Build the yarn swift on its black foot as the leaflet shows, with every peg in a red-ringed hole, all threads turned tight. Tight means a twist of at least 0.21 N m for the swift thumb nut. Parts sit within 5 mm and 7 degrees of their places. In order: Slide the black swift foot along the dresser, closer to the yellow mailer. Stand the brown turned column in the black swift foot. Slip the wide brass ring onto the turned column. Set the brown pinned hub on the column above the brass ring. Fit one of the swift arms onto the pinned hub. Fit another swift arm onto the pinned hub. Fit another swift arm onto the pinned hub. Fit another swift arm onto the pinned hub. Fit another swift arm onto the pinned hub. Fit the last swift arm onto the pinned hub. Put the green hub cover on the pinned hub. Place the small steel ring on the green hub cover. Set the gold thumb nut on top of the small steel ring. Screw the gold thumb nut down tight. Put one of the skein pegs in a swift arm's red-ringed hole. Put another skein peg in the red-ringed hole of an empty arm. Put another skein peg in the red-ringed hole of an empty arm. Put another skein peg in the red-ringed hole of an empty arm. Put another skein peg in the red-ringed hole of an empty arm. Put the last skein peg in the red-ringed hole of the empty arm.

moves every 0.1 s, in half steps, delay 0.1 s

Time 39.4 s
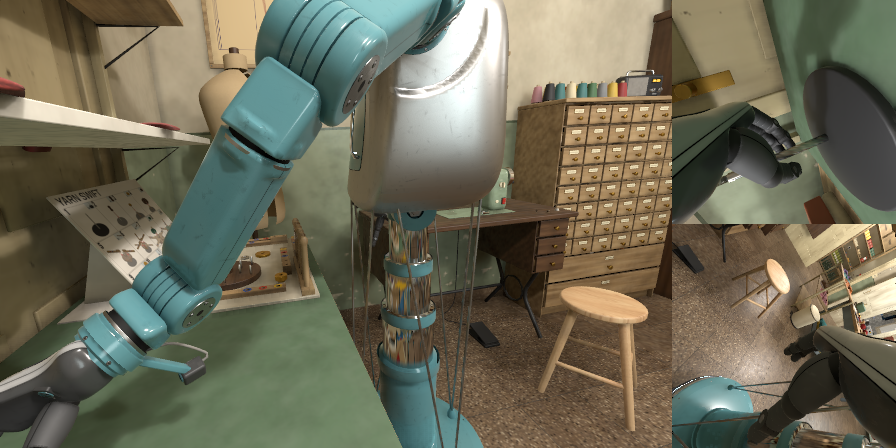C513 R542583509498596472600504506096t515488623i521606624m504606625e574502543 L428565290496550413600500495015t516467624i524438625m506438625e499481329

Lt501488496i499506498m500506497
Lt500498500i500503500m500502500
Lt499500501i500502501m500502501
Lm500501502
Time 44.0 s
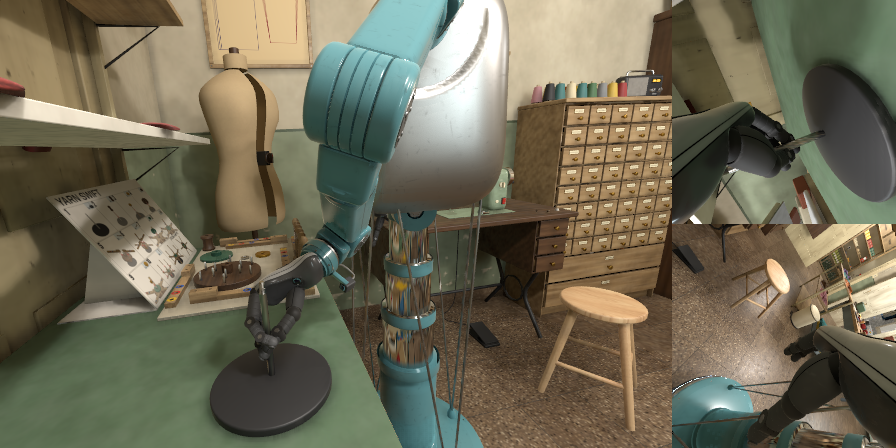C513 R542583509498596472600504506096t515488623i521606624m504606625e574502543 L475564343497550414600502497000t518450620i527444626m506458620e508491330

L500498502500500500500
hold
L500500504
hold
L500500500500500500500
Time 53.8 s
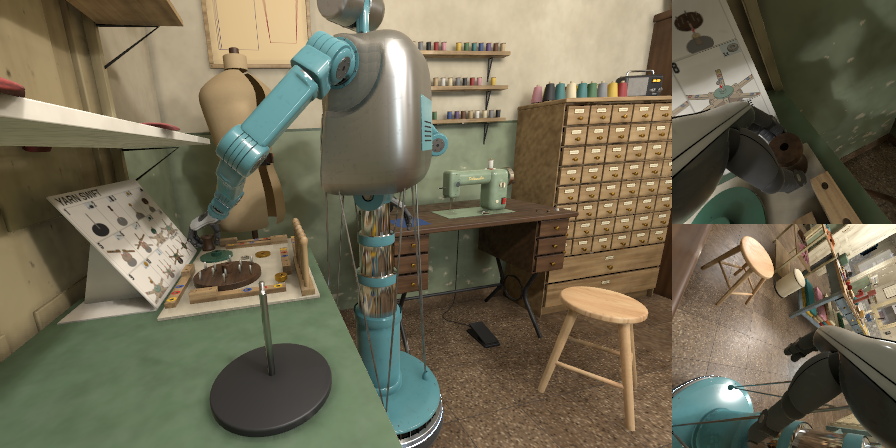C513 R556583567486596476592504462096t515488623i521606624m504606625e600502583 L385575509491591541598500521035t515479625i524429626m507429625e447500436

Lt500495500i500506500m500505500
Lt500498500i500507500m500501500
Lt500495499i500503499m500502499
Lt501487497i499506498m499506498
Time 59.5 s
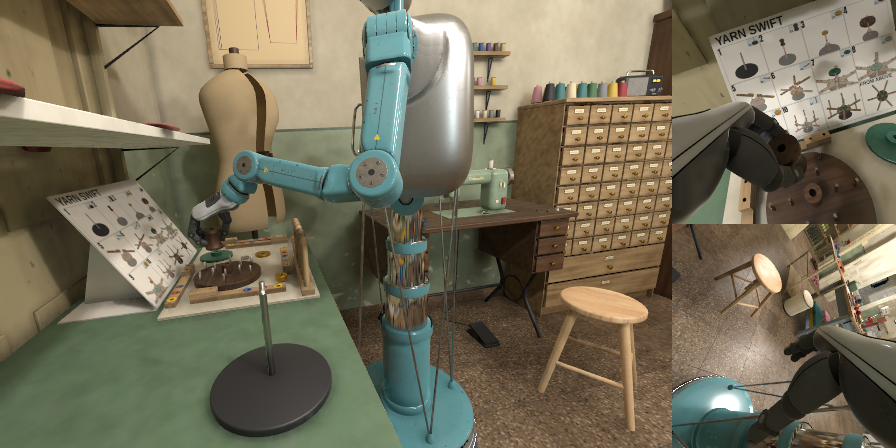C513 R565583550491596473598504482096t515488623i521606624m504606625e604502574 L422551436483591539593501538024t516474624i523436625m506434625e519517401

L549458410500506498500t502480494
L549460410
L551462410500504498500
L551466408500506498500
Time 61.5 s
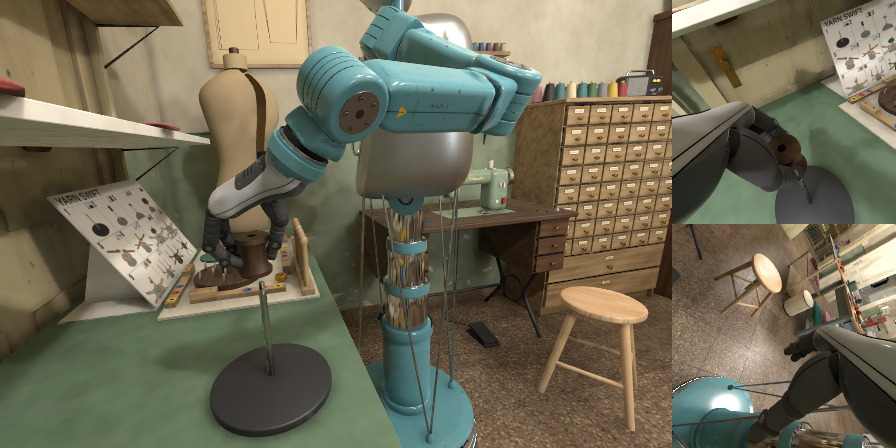C513 R565583550491596473598504482096t515488623i521606624m504606625e604502574 L473533346492592540598499521024t516474624i523437625m506434625e558486371

Lt500486497i499507498m500507498
hold
hold
L502500504
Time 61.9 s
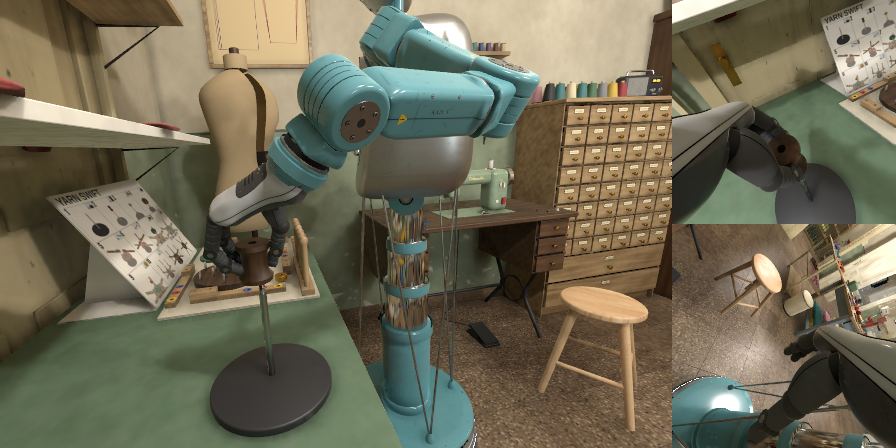C513 R565583550491596473598504482096t515488623i521606624m504606625e604502574 L473534345492592539598499521024t515474624i523437625m506434625e558486372

L504500506
L506498506500500498500
L504498506
L502500504
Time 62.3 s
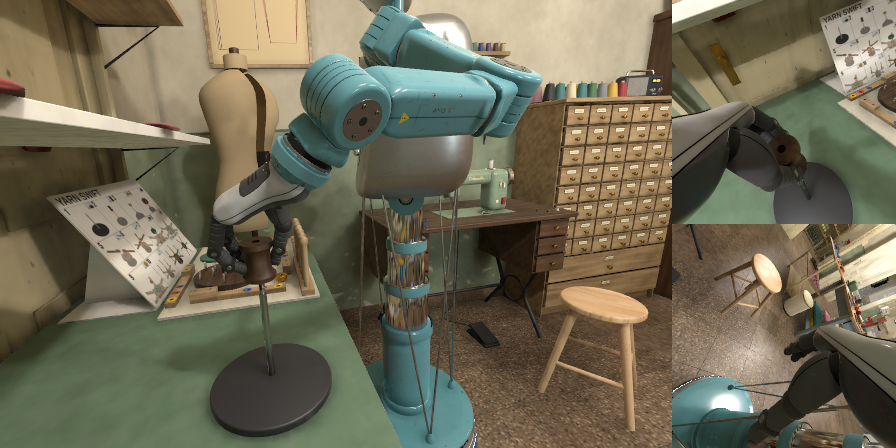C513 R565583550491596473598504482096t515488623i521606624m504606625e604502574 L474534346493592539598498521024t515474625i523437625m506434625e559486372

hold
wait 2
L500502500498500500500
L500506500498500498500
L500508500
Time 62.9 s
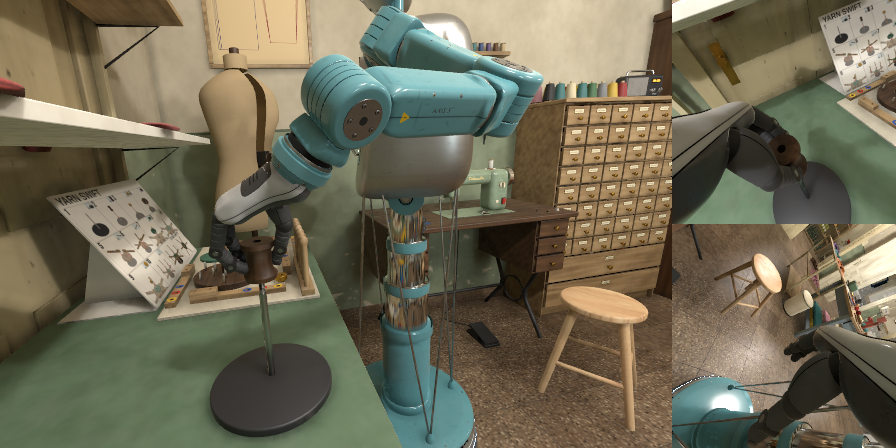C513 R565583550491596473598504482096t515488623i521606624m504606625e604502574 L474535347493592539598499521024t515474625i523437625m506434625e559486372

L500510500
L500510500
L500510500
L500506500
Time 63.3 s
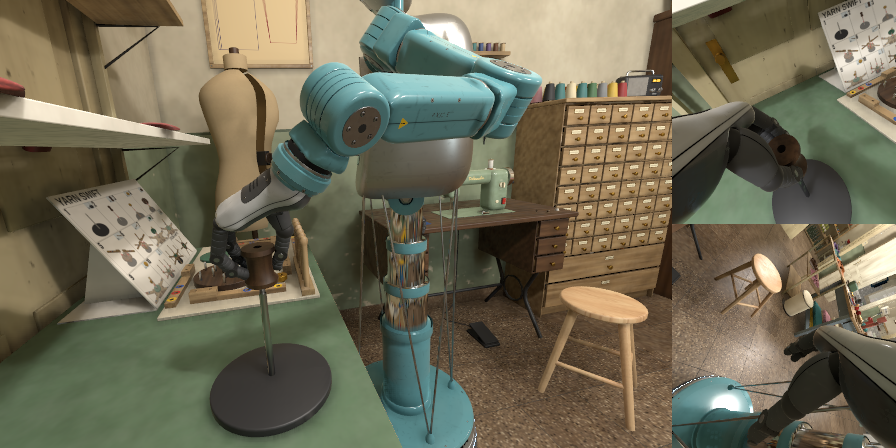C513 R565583550491596473598504482096t515488623i521606624m504606625e604502574 L474537347494592538598498521024t515474625i523437625m506434625e559487372

hold
hold
L500508500t502486496
L500514500
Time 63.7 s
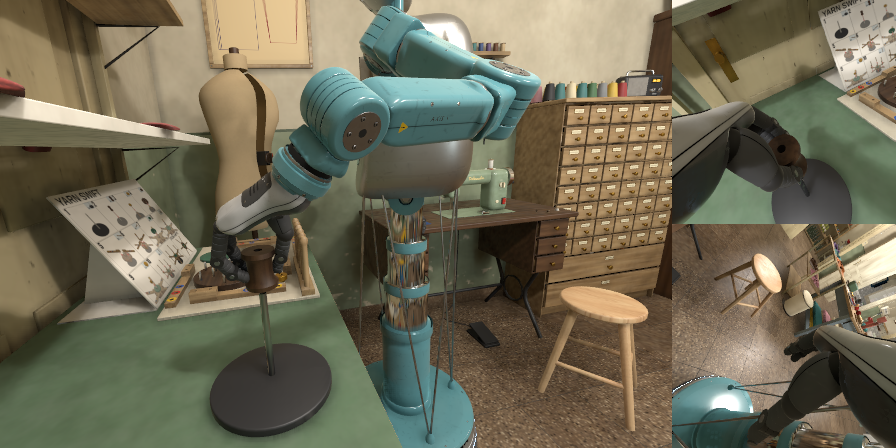C513 R565583550491596473598504482096t515488623i521606624m504606625e604502574 L474538347494592538598498521024t515474625i523437625m506434625e559487372

L500516500
L500518500
L500524500
L500532500
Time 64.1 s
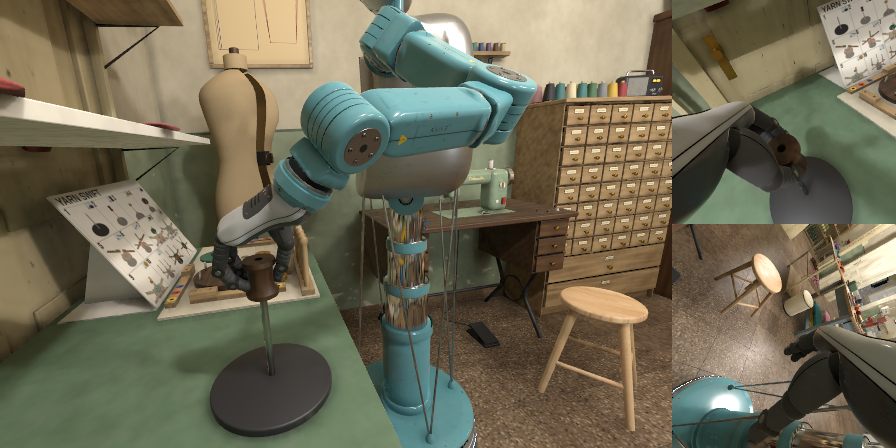C513 R565583550491596473598504482096t515488623i521606624m504606625e604502574 L474541347494592538598498521024t515474624i523436625m506434625e558489373

L500544500
L502556502
L502562500
L502564500t502484496i499508498m500508497
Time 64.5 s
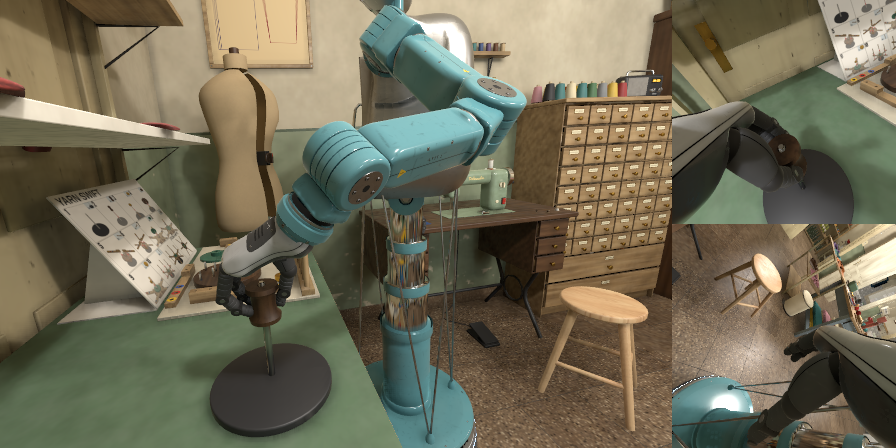C513 R565583550491596473598504482096t515488623i521606624m504606625e604502574 L474553347494592538598498521024t515474624i524436625m506434625e554494375

L500566500t502482495i499509497m500509496
L500564500t502480494i499510497m500510496
L500558500
L502550500i498509497
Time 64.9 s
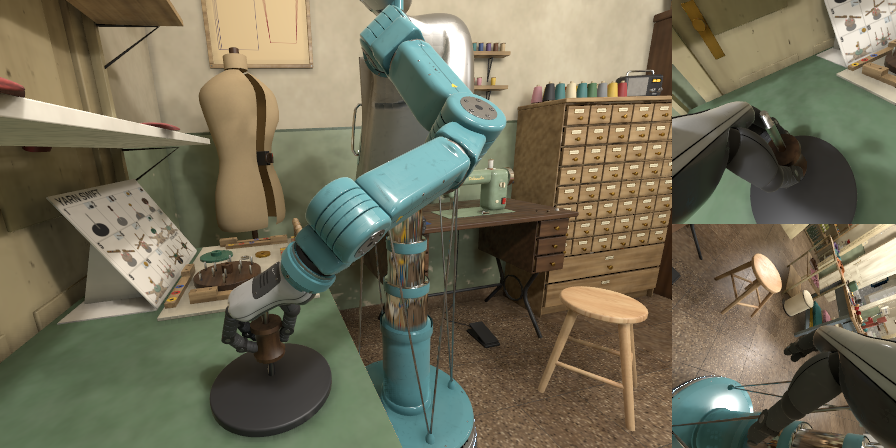C513 R565583550491596473598504482096t515488623i521606624m504606625e604502574 L474565347494592539598498521023t515474624i524437625m507434625e550498377

L502534500
L500520500t502485496i498507498m500508497
L500510500t501495499i500503499m500503499
Lt500501500i501500500m500499500
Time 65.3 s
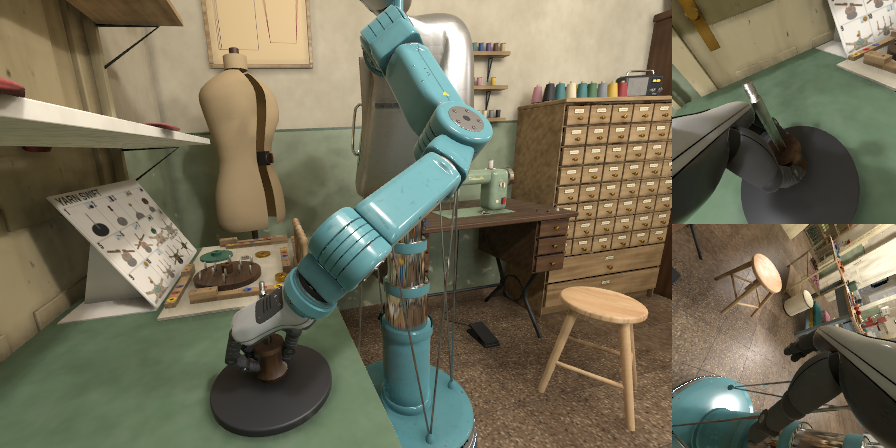C513 R565583550491596473598504482096t515488623i521606624m504606625e604502574 L474572347494592538598498521024t515474624i523437625m507433625e546501379

Lt500501500i501499500m500499500
Lt500501500i500498500m500498500
Lt500502500i500497500m500498500
Lt500505500i500492500m500494500
Lt500511500i500487500m500487500
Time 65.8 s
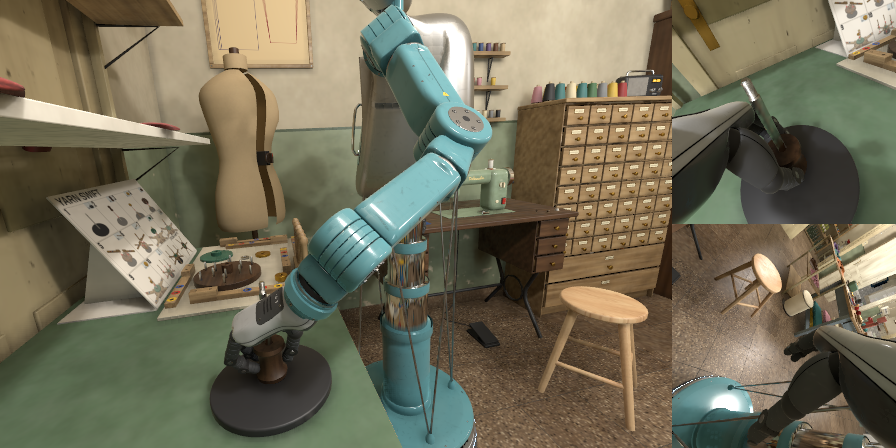C513 R565583550491596473598504482096t515488623i521606624m504606625e604502574 L474572347494592538598498521032t515477624i525432625m507430625e546501379

Lt500511500i499487500m500487500
Lt500507500m500493500
hold
hold
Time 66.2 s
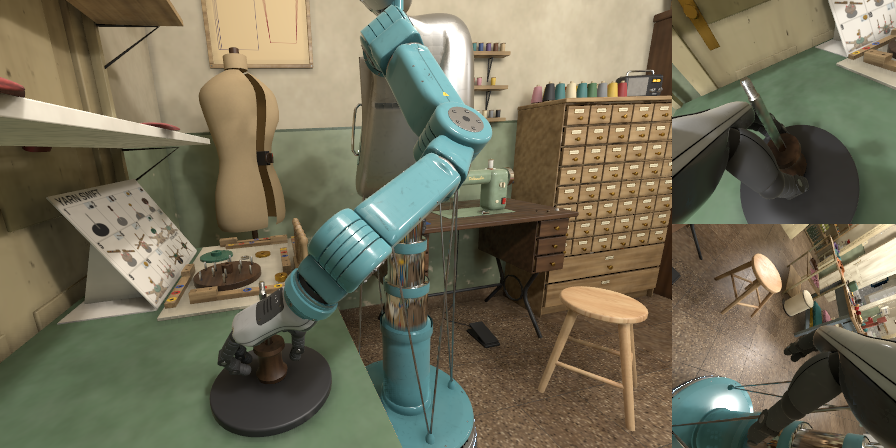C513 R565583550491596473598504482096t515488623i521606624m504606625e604502574 L474572347494592538598498521053t515487624i524419625m507418625e546501379

L500500498
L502500488
L505500478
L507500472
L505500472
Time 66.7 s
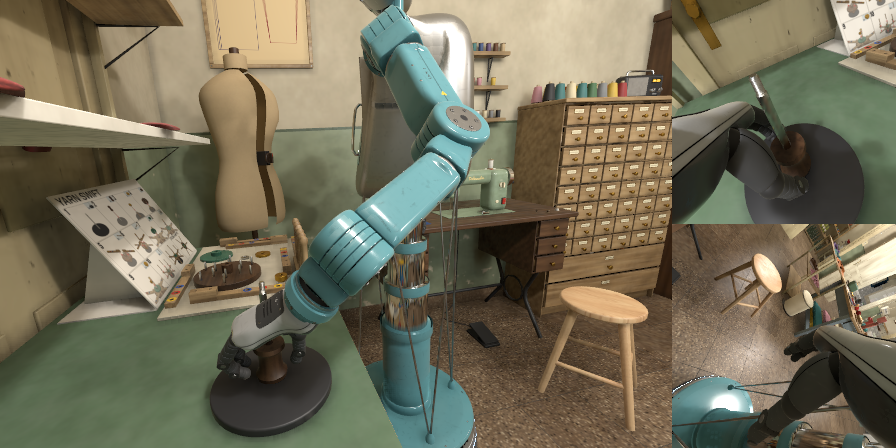C513 R565583550491596473598504482096t515488623i521606624m504606625e604502574 L475572344494592538598498521054t515488624i524419625m507419625e543500377

L503498482
hold
hold
hold
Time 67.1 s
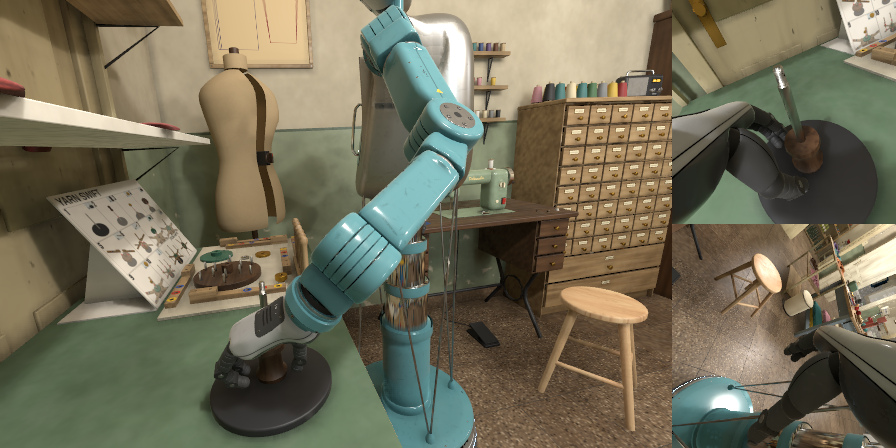C513 R565583550491596473598504482096t515488623i521606624m504606625e604502574 L475572341494592538598498521054t515488624i524419625m507419625e542500376

Lt500501500i500498500m499501500
Lt500506501i498492501m499510497
Lt500514501i495484501m498529480
Lt500520499i494480499m499534461
Lt501518498i494484497m501524457
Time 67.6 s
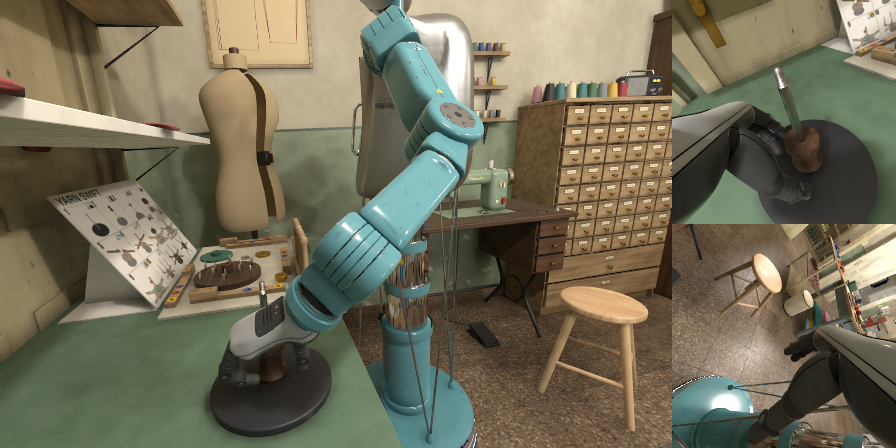C513 R565583550491596473598504482096t515488623i521606624m504606625e604502574 L475572341494592538598498521059t515497625i520406627m505440613e542500376

Lm501510471
hold
Lm500501495
hold
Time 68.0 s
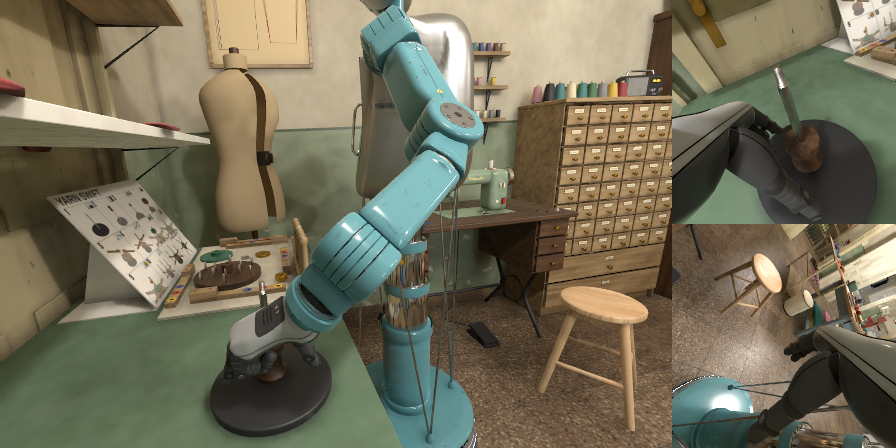C513 R565583550491596473598504482096t515488623i521606624m504606625e604502574 L475572341494592538598498521071t516512623i516396624m506457576e542500376

L500494500
L500482500
L500460500
L500434500e542472487
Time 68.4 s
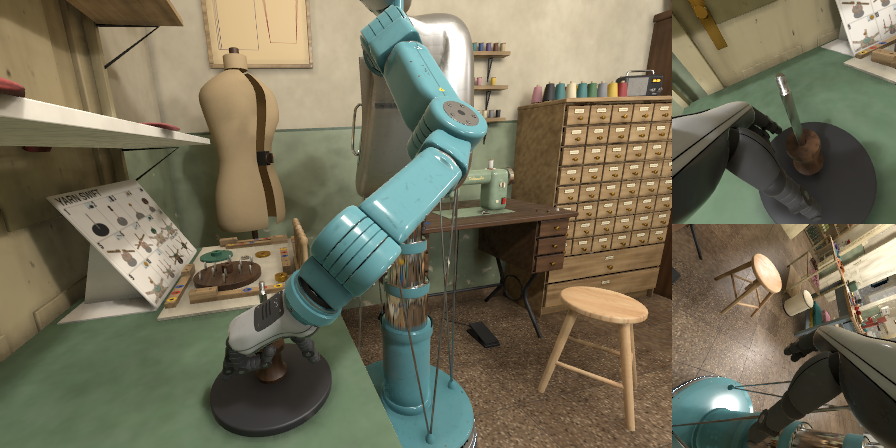C513 R565583550491596473598504482096t515488623i521606624m504606625e604502574 L475569341494592538598498521071t516512623i516396624m506457574e543499376

L500412504e549462482
L498398512500502500500e549458482
L493396524500506502500t500495501i500507501e542460487
L485402542502510502500t500490501i500512501
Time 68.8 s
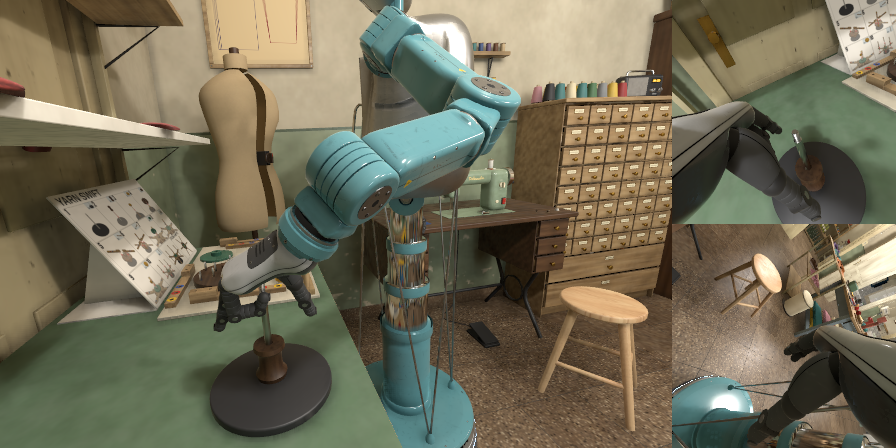C513 R565583550491596473598504482096t515488623i521606624m504606625e604502574 L475550342494593537598498520070t516512623i516396624m506457574e553492373

L476422565502512500500t500487501i500512500
L467448587502516500500t500489498
L459476599502520500500t499489493i499507490
L453496602502520500500t499489486i499505492
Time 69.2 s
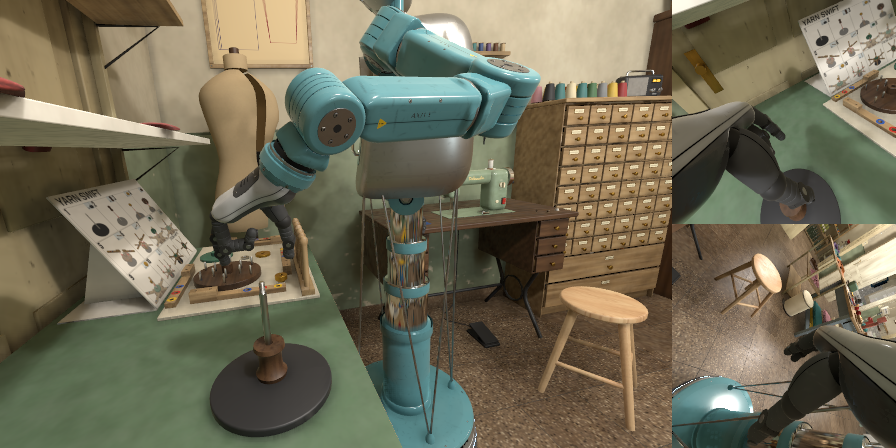C513 R565583550491596473598504482096t515488623i521606624m504606625e604502574 L469535360499592538600498508045t516495622i515413624m506457574e558487372

L447512598502520500500t500496494i500504492
L445522596502520500500t500497493i500503493
L443532592502518500500t500497498i500503498e452512490
L443538590502516502500t500492497i501506499m500500498
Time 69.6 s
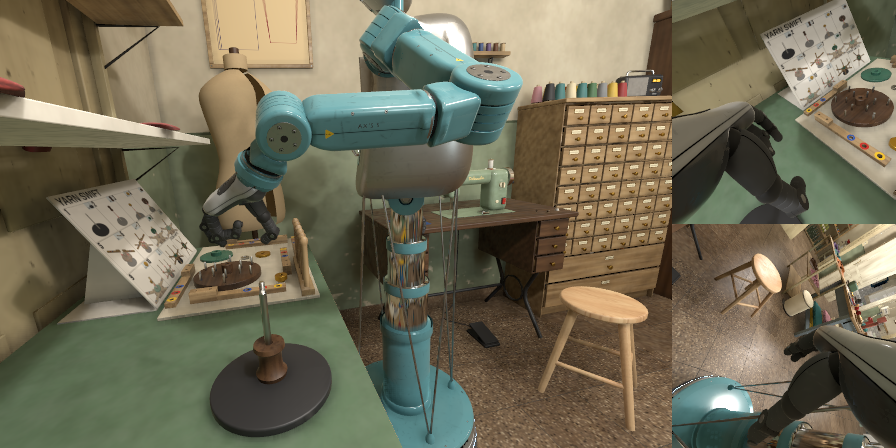C513 R565583550491596473598504482096t515488623i521606624m504606625e604502574 L457540381505592539600497494035t515488612i515419614m506457574e549489370

L443542586502516502500t500498499i500501500m501500500
L441544586502516500500t500497499i500504499m500500499
L441546586500516500500t500495499i500506498m500500497
L443546586500516502500t500492498i501508498
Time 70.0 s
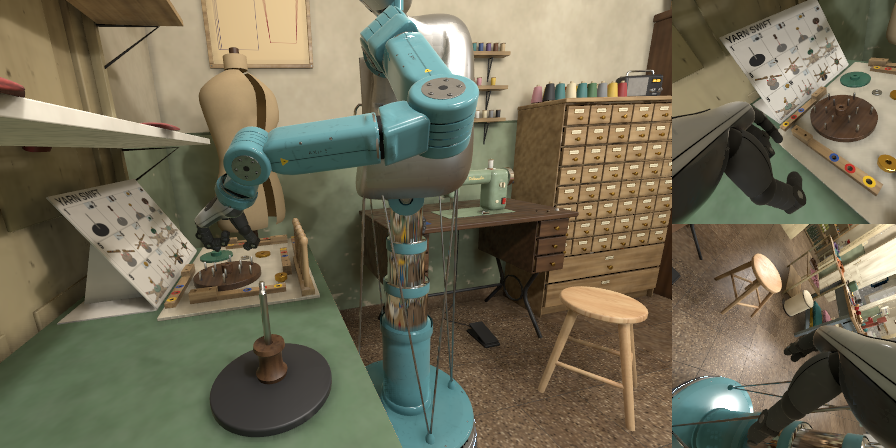C513 R565583550491596473598504482096t515488623i521606624m504606625e604502574 L445549399510592539598497482028t515483611i515424613m506457572e535494370

L449546588500516502500t501495499i501505499m500500497
L453544594502516500500t500507500i499493499m500500504
L461540599502518500500i499491499m500500504
L469538603500518502500
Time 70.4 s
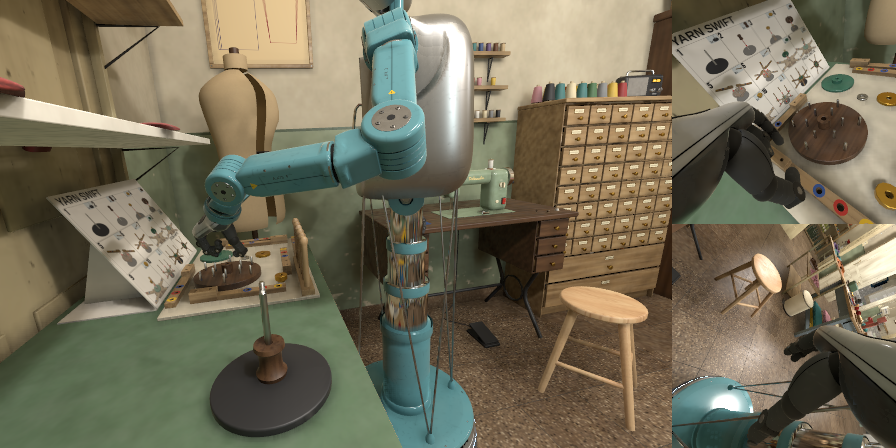C513 R565583550491596473598504482096t515488623i521606624m504606625e604502574 L436557416514591538596497471027t516482610i516424612m506457572e523500375

L477534605500518502500
L485530607502518500500
L495528608502518500500
L504524610500518500500
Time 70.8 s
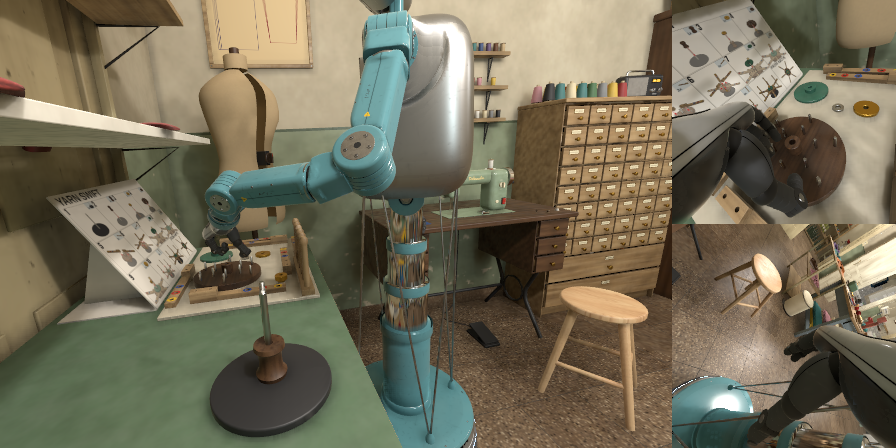C513 R565583550491596473598504482096t515488623i521606624m504606625e604502574 L433564439519591537591497458034t515487610i515419611m506457574e513507386

L512520612500518500500
L516520612500518500500
L517520609502518500500
L515518610502518500500
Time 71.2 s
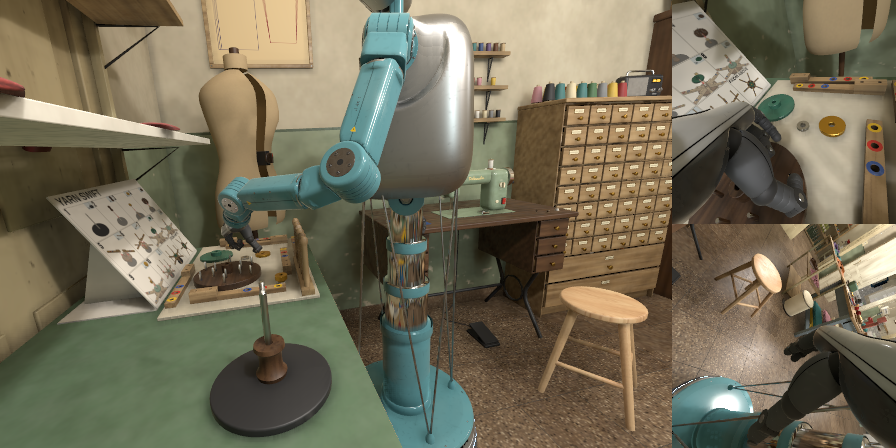C513 R565583550491596473598504482096t515488623i521606624m504606625e604502574 L435569462524591533584497446034t515487610i515419611m506457574e507513398

L515516604500518500500
L513514592500516500500
L510510568500510500500
L507506544500506500500
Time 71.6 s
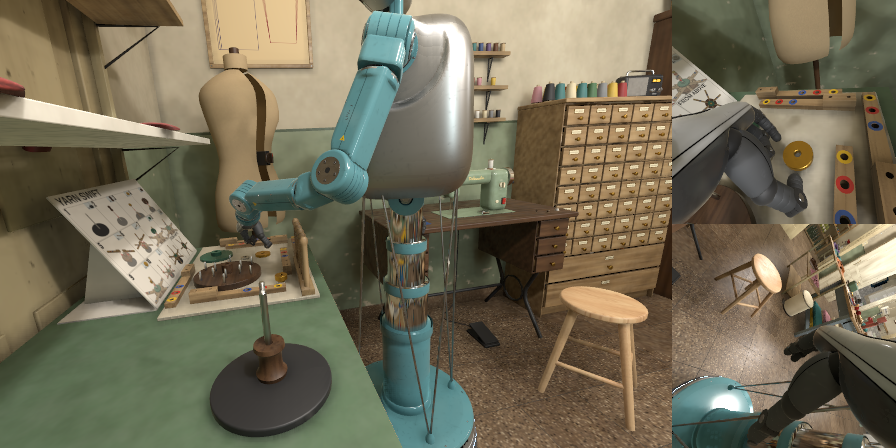C513 R565583550491596473598504482096t515488623i521606624m504606625e604502574 L439572483529591531577497436034t515487610i515419611m506457574e502516412

L505504524
L500502510502502502500
hold
L500500500500500500500
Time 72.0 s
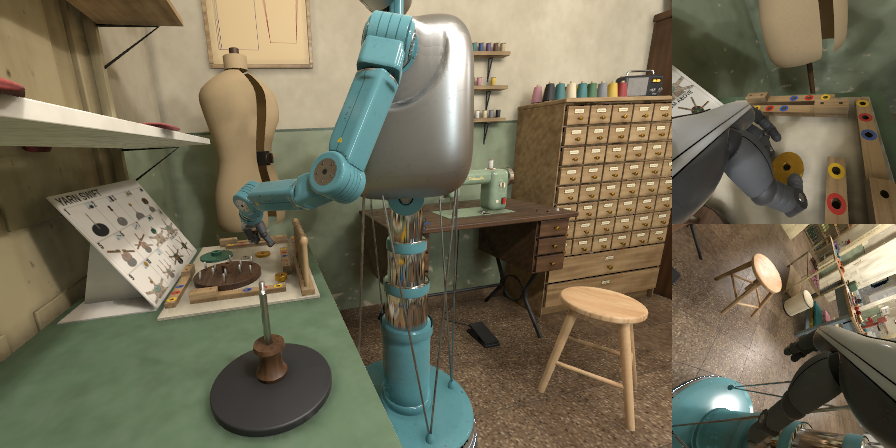C513 R565583550491596473598504482096t515488623i521606624m504606625e604502574 L439573488529591530576498435034t515487610i515419611m506457574e501517416

hold
hold
hold
L498508500
L494516500
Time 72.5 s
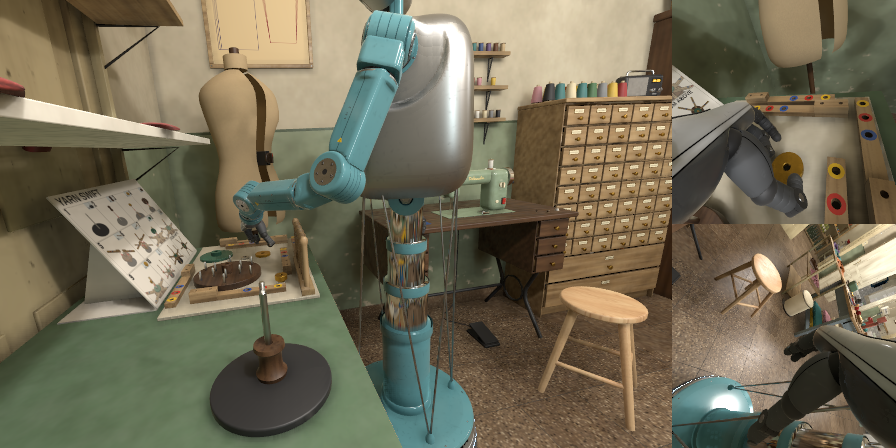C513 R565583550491596473598504482096t515488623i521606624m504606625e604502574 L439574487529591530576498435034t515487610i515419611m506457574e500517416

L494528500
L496534502
L498530502
L498520500
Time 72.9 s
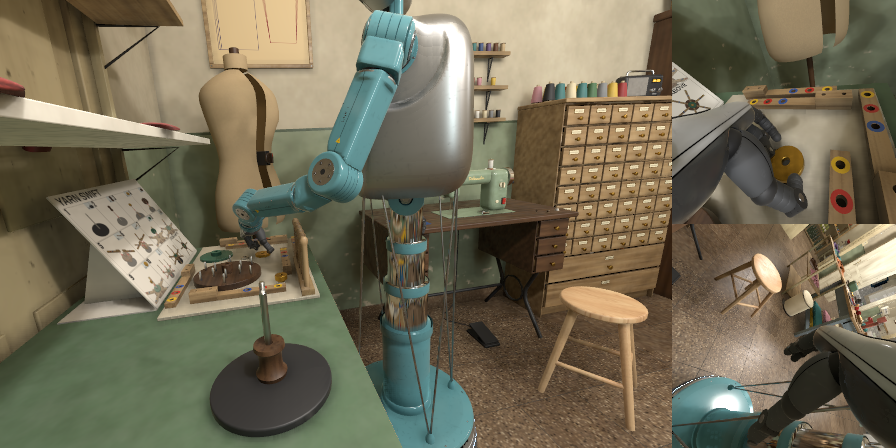C513 R565583550491596473598504482096t515488623i521606624m504606625e604502574 L438580488529591530576497435034t515487610i515419611m506457574e499517419

hold
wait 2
L502502500
L502504500
L500506500
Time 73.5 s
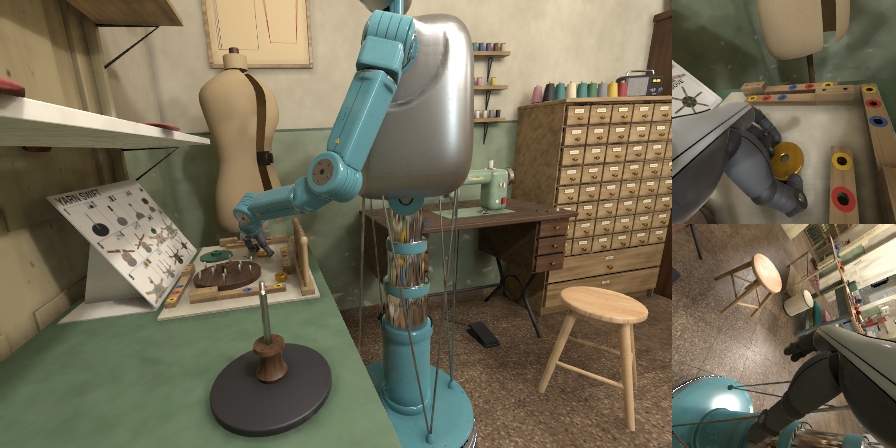C513 R565583550491596473598504482096t515488623i521606624m504606625e604502574 L438581488529591530576498435034t515487610i515419611m506457574e499517419

L500506500
Lt500498500i500502500
L502506500t500492499i501507499m500500498
Lt501487498i502513497m500500497
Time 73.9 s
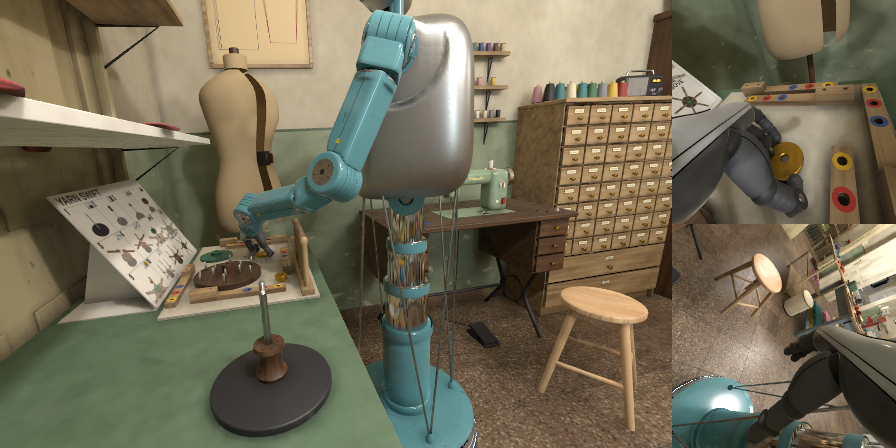C513 R565583550491596473598504482096t515488623i521606624m504606625e604502574 L438581488529591531576498435033t516487610i516420610m506457574e499517420

L502506500t500486498i501512497m500500497
Lt500490498m500500497
L500504500t500491495i501508495m500500497
Lt501488494i502511494m500500497
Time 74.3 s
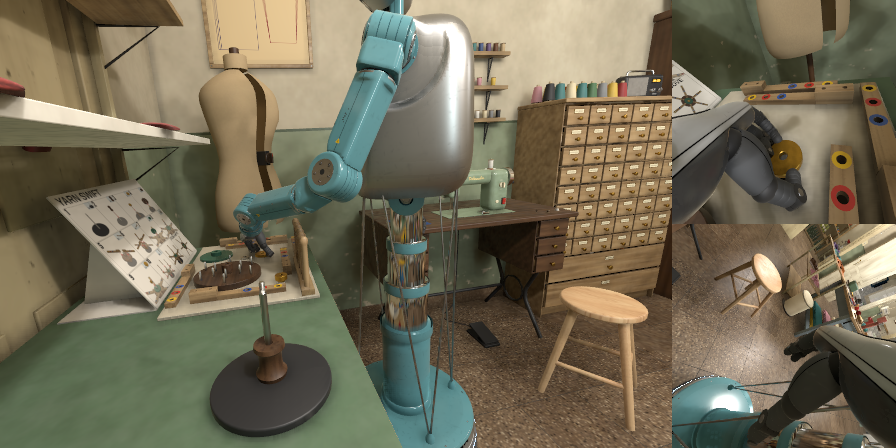C513 R565583550491596473598504482096t515488623i521606624m504606625e604502574 L438581488529591530576497435026t516482609i516426609m506457570e499517420

L500504500t500487494i502512494m500500497
L500502500t501486495i502514495m500500497
L500504500m500500497
hold
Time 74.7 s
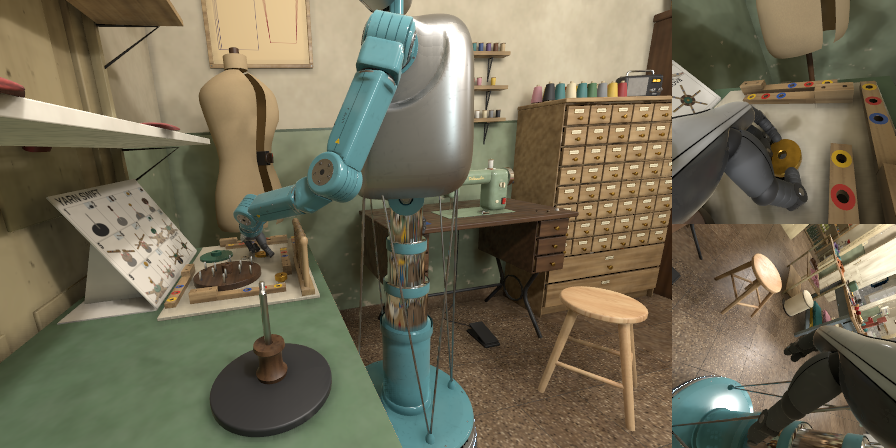C513 R565583550491596473598504482096t515488623i521606624m504606625e604502574 L438582488529591530576498435026t517481607i516425607m506457566e499517420

Lt500486496i502514496m500499498
L500506500
hold
Lm500499499
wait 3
L500498500
L500490500
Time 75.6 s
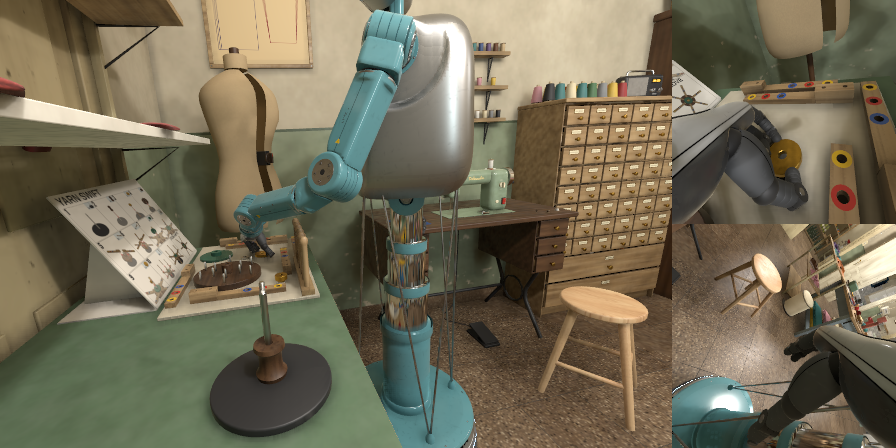C513 R565583550491596473598504482096t515488623i521606624m504606625e604502574 L438582488529591531576498435027t517481607i516425607m506455563e499517420

L500472498
L502456492
L507442470500496500500
L514436444500492498500
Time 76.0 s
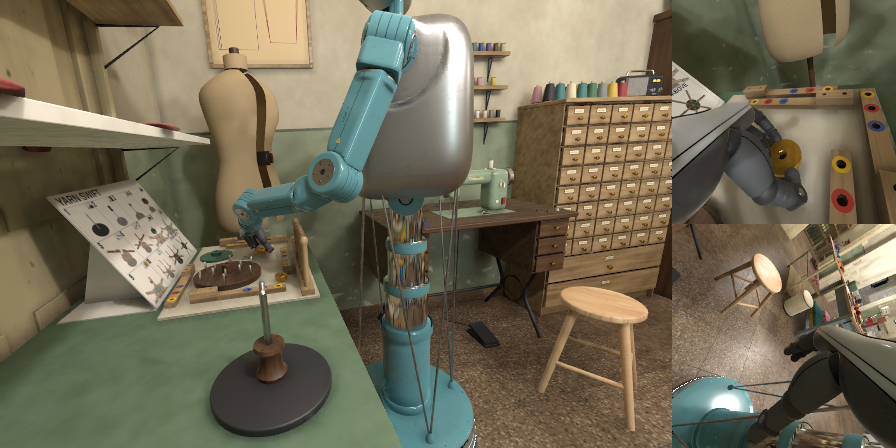C513 R565583550491596473598504482096t515488623i521606624m504606625e604502574 L438577487529591530576498435026t517481607i516425608m506455563e500517417

L521440419500488498500
L525450405502488500500
L527456397502486500500
L527458397500486500500
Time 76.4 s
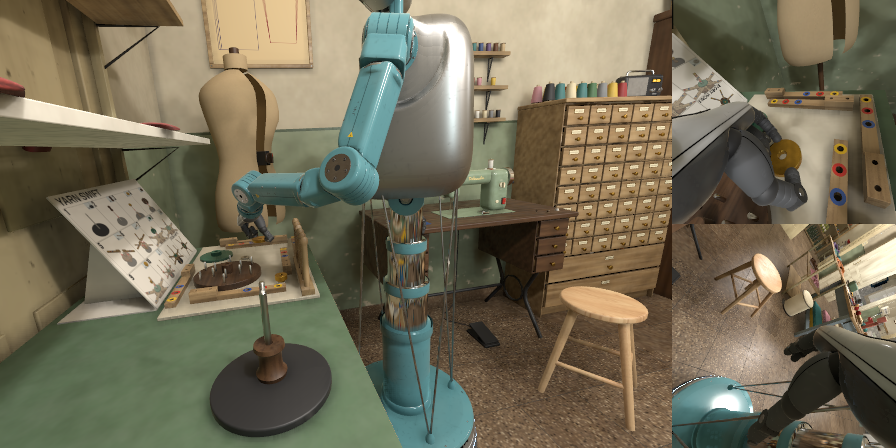C513 R565583550491596473598504482096t515488623i521606624m504606625e604502574 L442565471526591533581498441026t517481607i516425608m506455563e508515401

L527458397500486498500
L527458397500486498500
L527460397500486500500
L527462397500488500500e556446434
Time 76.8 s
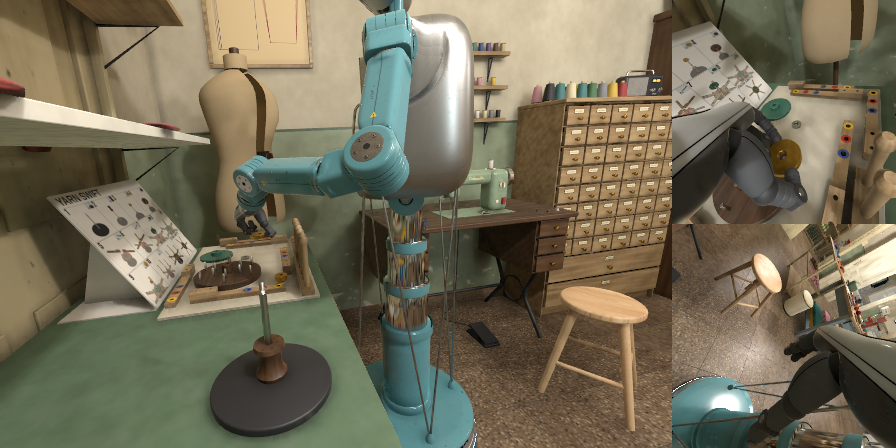C513 R565583550491596473598504482096t515488623i521606624m504606625e604502574 L448554447522591536587498451026t516481607i516425608m506455563e522503379

L527464395500486498500e556444444
L529466393500486498500e559442452
L529470393500486500500e561446462
L529474391498486500500e561456474
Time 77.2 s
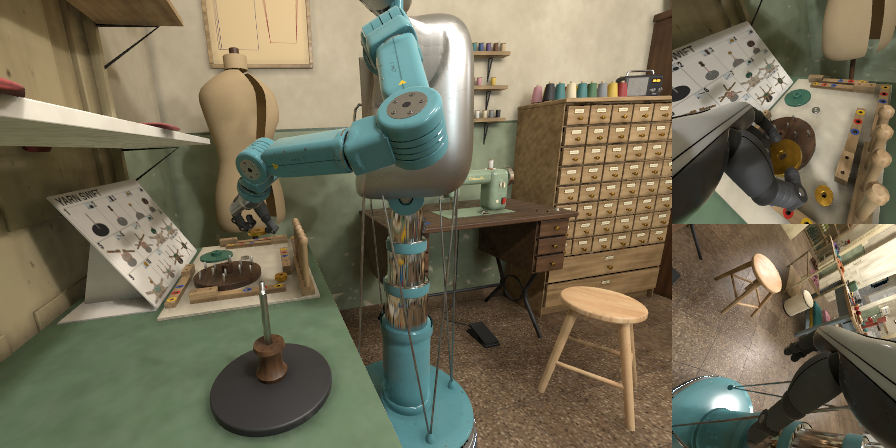C513 R565583550491596473598504482096t515488623i521606624m504606625e604502574 L453547427519591538591498459026t516481607i516425608m506455563e531494371

L529478391498486498500e560468486
L529482391500486498500
L528486389500486498500
L528490387498486500500
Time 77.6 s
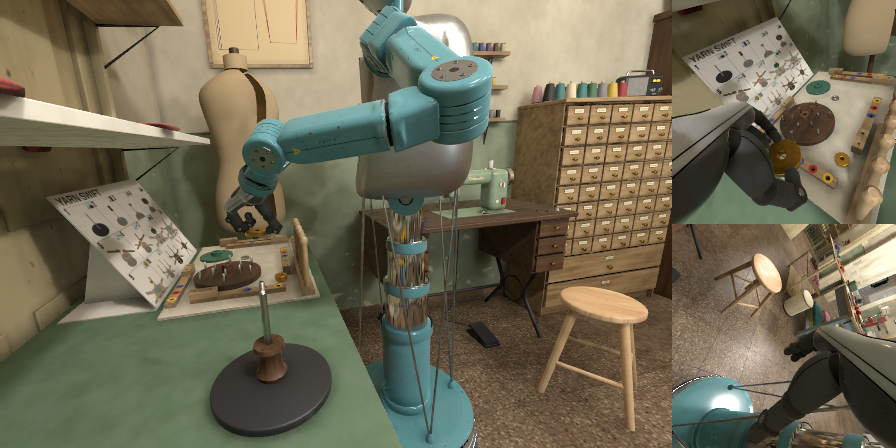C513 R565583550491596473598504482096t515488623i521606624m504606625e604502574 L459542404515591539595498469026t516481607i516425608m506455563e544487367

L530494387498486500500
L530496387500486498500
L530496389500484498500
L530496389500484498500
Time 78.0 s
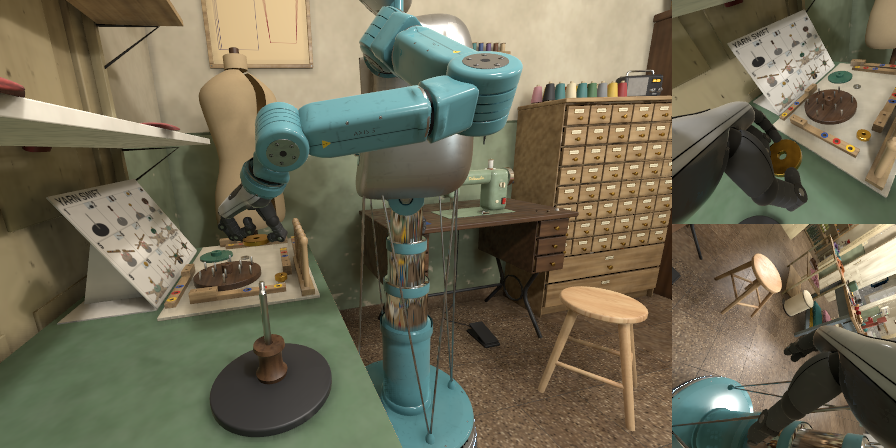C513 R565583550491596473598504482096t515488623i521606624m504606625e604502574 L465540381511591540598498479026t516481607i516425608m506455563e552485368

L530496389500486498500
L529496393498488500500e492488490
L523498409498488500500e490488490
L518504431498490498500e488492492
